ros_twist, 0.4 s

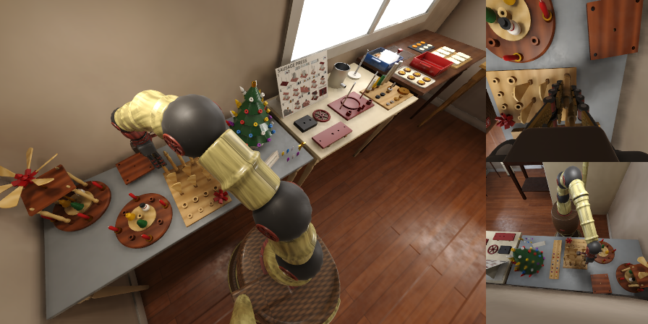R 605 353 893, 3 -2 -100, 98 18 3, 15. Base. Camera 43 169 1589, 50 -21 -84, -38 -92 1

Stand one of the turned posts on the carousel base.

twist: {linear: {x: -0.002, y: 0.001, z: 0.067}, angular: {x: 0.00, y: 0.00, z: 0.00}}
gripper: {position: 0.000}
cmd_vel: {linear: {x: 0.000, y: 0.000}, angular: {z: 0.000}}
